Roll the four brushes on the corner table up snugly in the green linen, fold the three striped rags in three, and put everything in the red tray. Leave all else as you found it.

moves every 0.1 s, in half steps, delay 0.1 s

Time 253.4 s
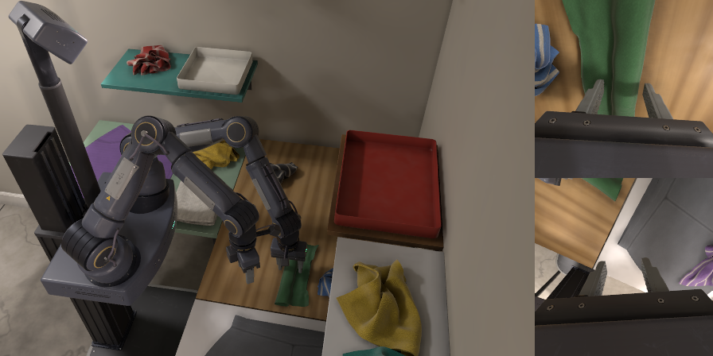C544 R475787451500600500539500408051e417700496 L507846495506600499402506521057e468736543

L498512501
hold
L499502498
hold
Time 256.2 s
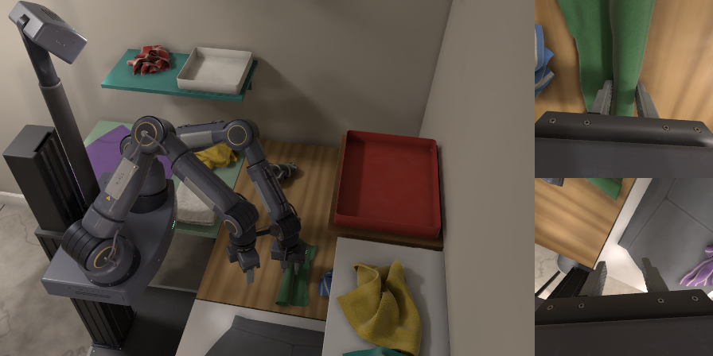C544 R475787451500600500539500408051e417700496 L507848495506600499402506521030e469738543

hold
L497498499500500500497
hold
L500498500500500500497
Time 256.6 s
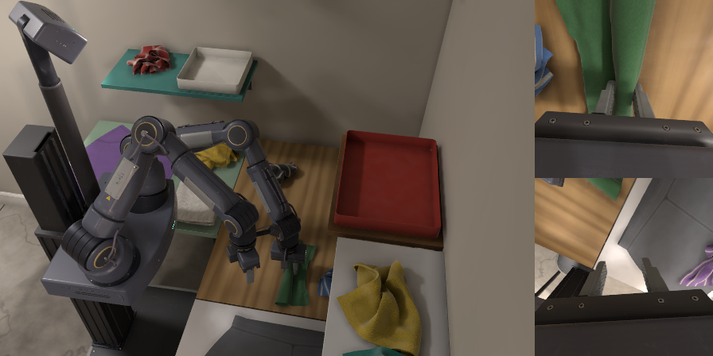C544 R475787451500600500539500408051e417700496 L507849495506600499402506521025e469738543

hold
L497498499500500500497
hold
L498496501
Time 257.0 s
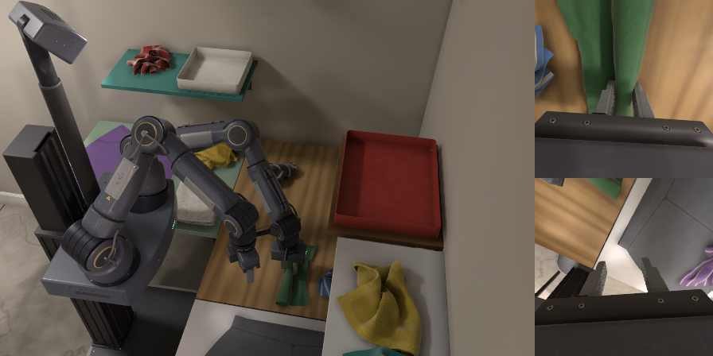C544 R475787451500600500539500408051e417700496 L507848495506600499402506521024e469738543

L498496501
hold
L497496499
L497494499
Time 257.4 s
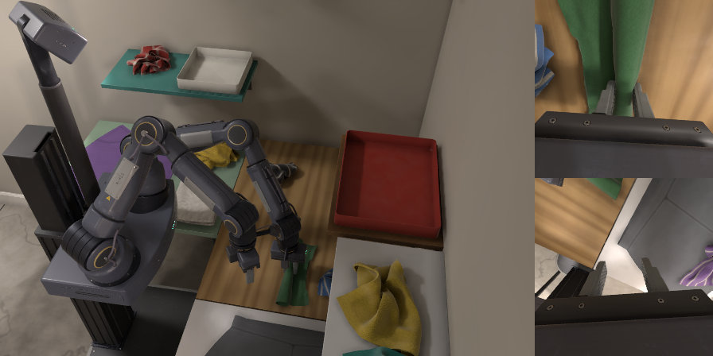C544 R475787451500600500539500408051e417700496 L507848495506600499402506521024e469737543

hold
L500496500
L500494500500500500497
hold
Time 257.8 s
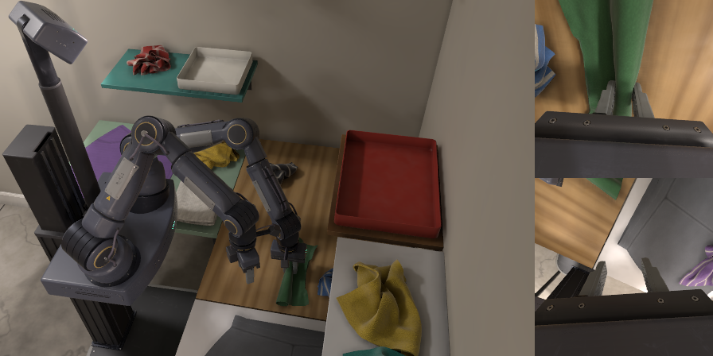C544 R475787451500600500539500408051e417700496 L507847495506600499402506521023e468737543

L497496499
L497496499
hold
L498496501
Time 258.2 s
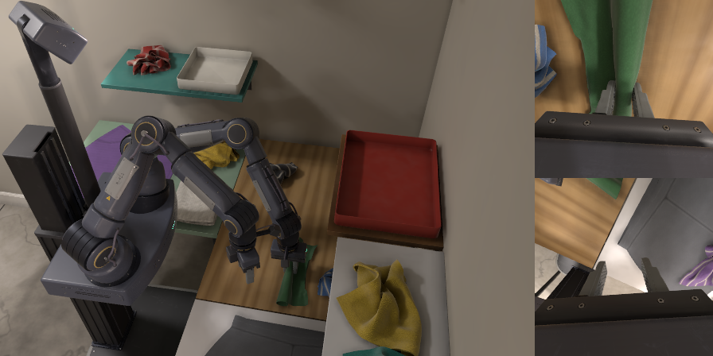C544 R475787451500600500539500408051e417700496 L507847495506600498402506521023e468737543

L498496501
L498496501
L497496499
L497496499
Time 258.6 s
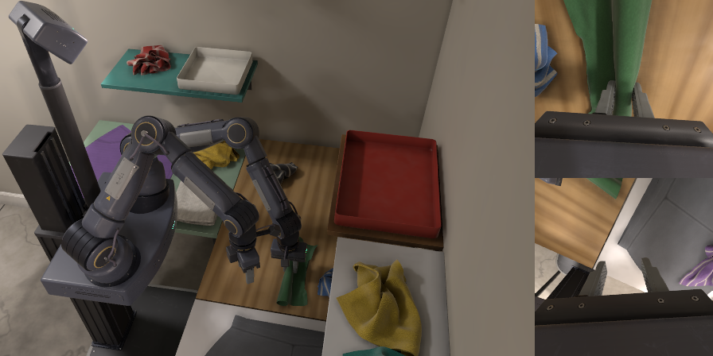C544 R475787451500600500539500408051e417700496 L507846495506600498402506521023e468736544

hold
L498496501
hold
hold
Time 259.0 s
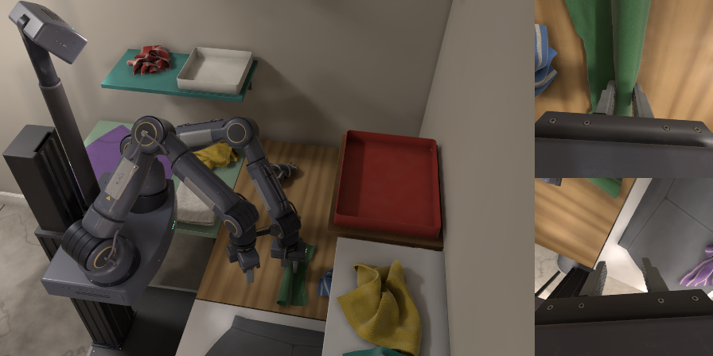C544 R475787451500600500539500408051e417700496 L507846495506600498402506521023e468736544

L499496498
L499492498
L498490501
L498490501
L497492499
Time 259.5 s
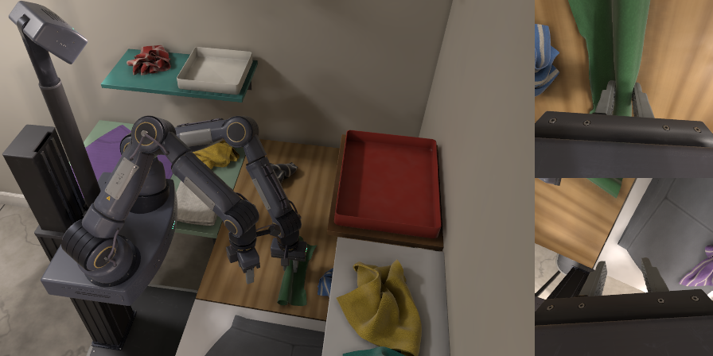C544 R475787451500600500539500408051e417700496 L507845495506600498402506521023e468735544

L497492499
L497492499
L500490500
L500488500
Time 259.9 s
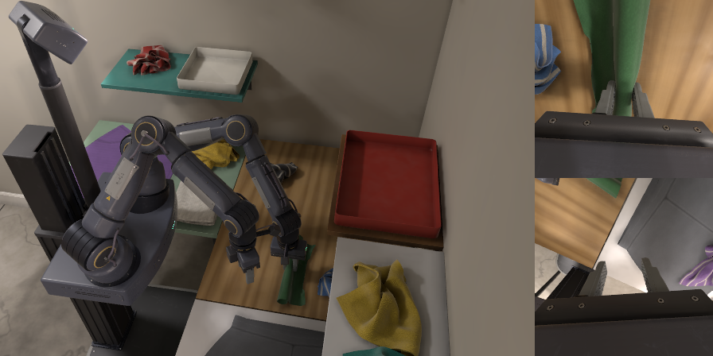C544 R475787451500600500539500408051e417700496 L507844495506600499402506521023e468734544

L498486501
L497486499
L497486499
L497488499
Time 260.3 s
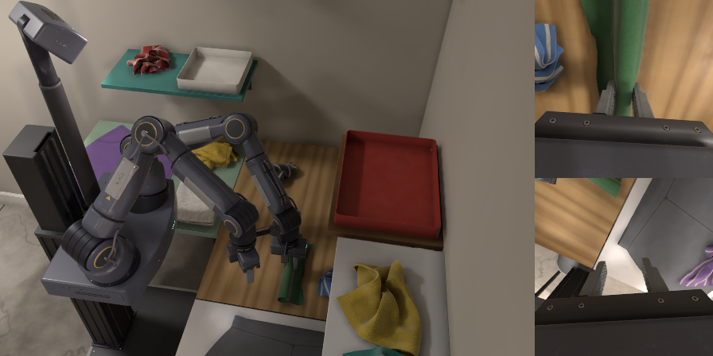C544 R475787451500600500539500408051e417700496 L507841495506600499402506521023e467733545

L497488499501500502500
L497486499
L497484499
L497484499
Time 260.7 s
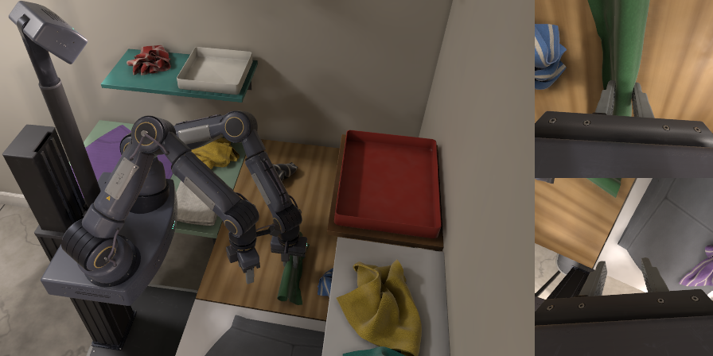C544 R475787451500600500539500408051e417700496 L507839495505600499402505521023e467731545

L497484499
L496482500
L496482500501500502500
L497482499
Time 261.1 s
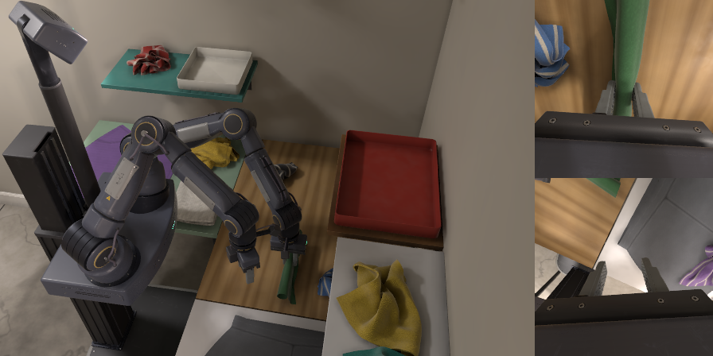C544 R475787451500600500539500408051e417700496 L506836495505600499402505521023e466729546

L498482501
L496482500
L496482500
L496482500
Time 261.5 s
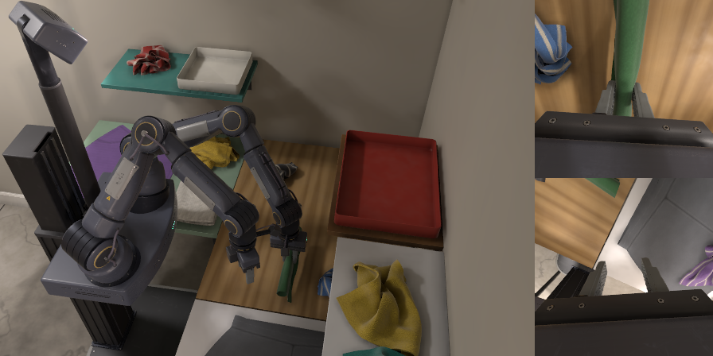C544 R475787451500600500539500408051e417700496 L506832495504600499402505521023e466727546

L497482502501500502500
hold
hold
L499498498
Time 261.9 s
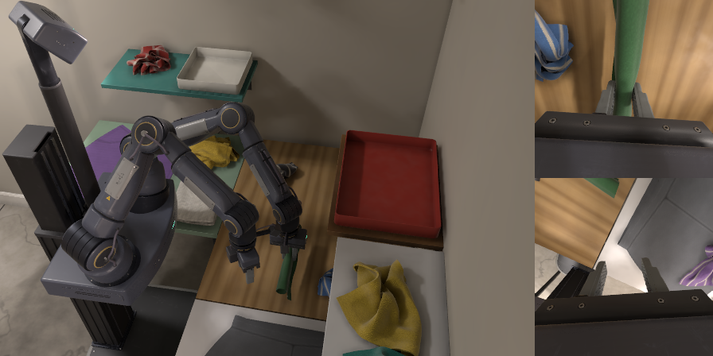C544 R475787451500600500539500408051e417700496 L506829495504600500402504521023e465725547

hold
L497498499
hold
hold
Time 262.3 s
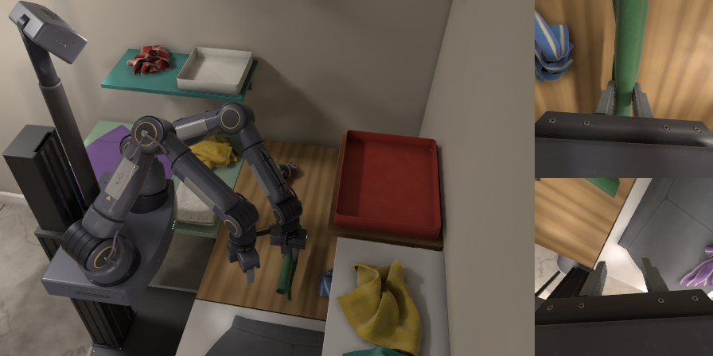C544 R475787451500600500539500408051e417700496 L506829495504600500402504521023e465725546

hold
hold
hold
hold
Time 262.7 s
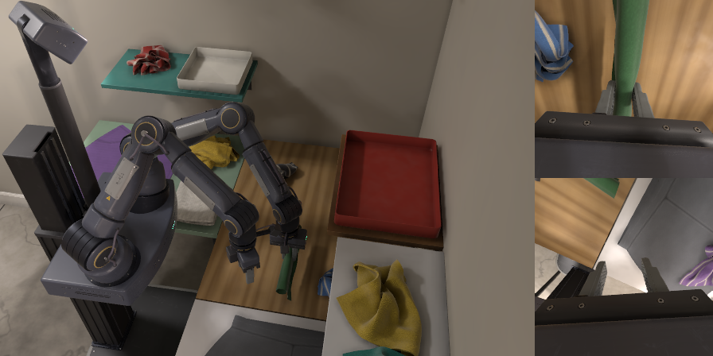C544 R475787451500600500539500408051e417700496 L506829495504600500402504521023e465725547

hold
hold
hold
R502498503500492500500 L496492500497500488500
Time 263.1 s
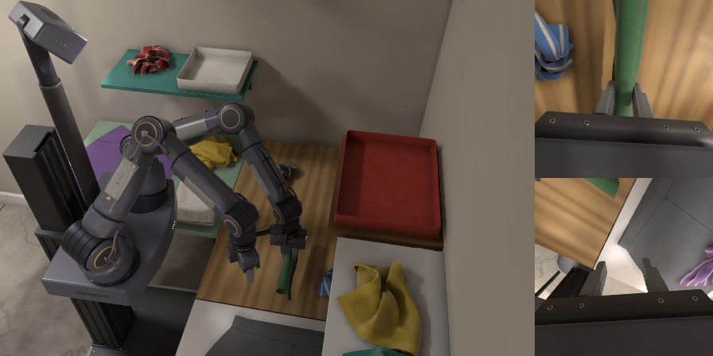C544 R475787451500600500539500408051e417700496 L506829495504600500402504521023e465725547

R507498508500482500500 L492488502494500478500
R509498511500476500500 L489482502493500474500
R513498513500476500503 L488482500495500473500e477456493
R516498514500476500500 L488480500495500473500e473454486
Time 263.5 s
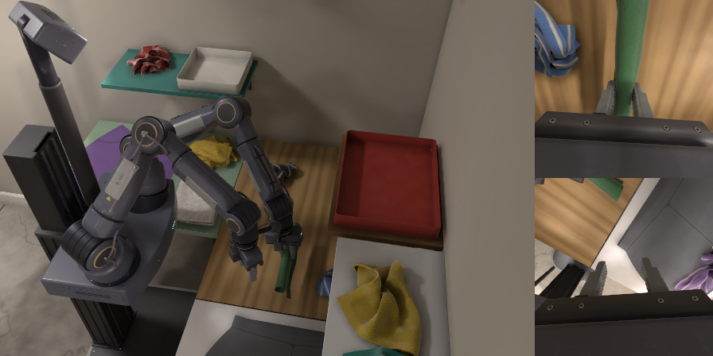C544 R476787452500600500549500413051e417700496 L505827495516599497404517521023e462718547

R515500517500476500504 L488482503494500475500
R513500518500476500500 L488480503494500475500
R515498517500478500500 L488482503495500473500
R517500520501478502500 L489482502495500473500
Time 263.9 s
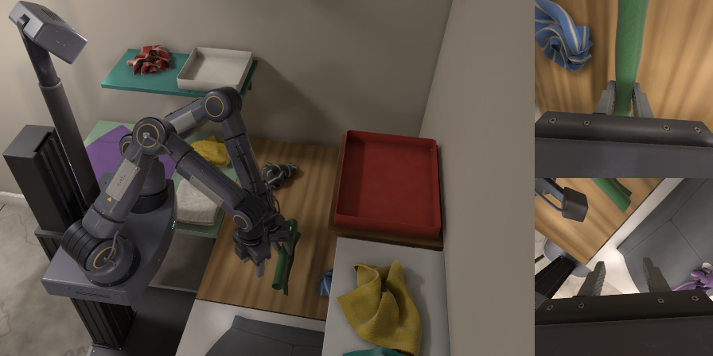C544 R480787456500600500564500423055e418700495 L503824496535593493409536520023e455708542

R518502522504480502500 L489484502494498475500
R520508525506480506500 L490484503494498475500
R522512529506480506503 L489486502494500475500
R525514534504478507500 L491486501494500471500
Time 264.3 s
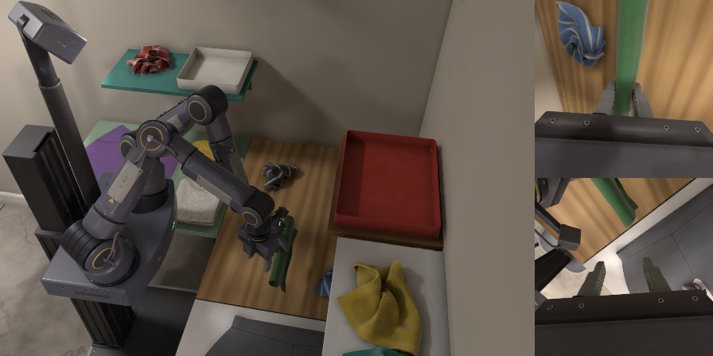C544 R484788460497600502575503434055e420701494 L500821496552585490417553518023e447701532

R523516535503478505504 L491484501494500471500
R522518536505478504500 L490484499492500472500
R520518537506478506500 L491484501492500472500
R518516534504480507500 L493486500494500471500e516524492
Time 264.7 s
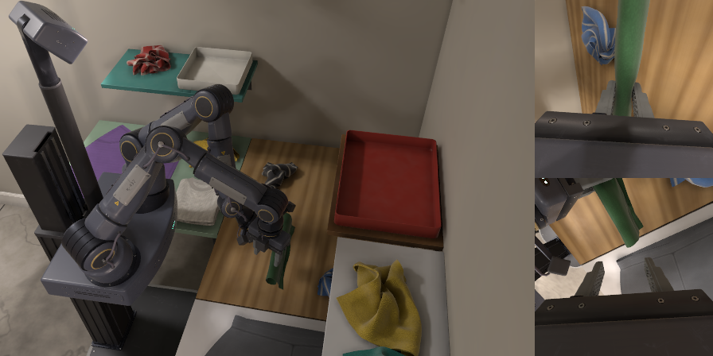C544 R489791468492600504584509447059e425706493 L499818497568572486430569515023e451704537

R514516531504480507500 L493488500494500471500e516526483
R507516531505482504500 L491488501494500475500
R505514532502486503500 L491490501495500477500
R502512534502488503500 L494490501495500477500
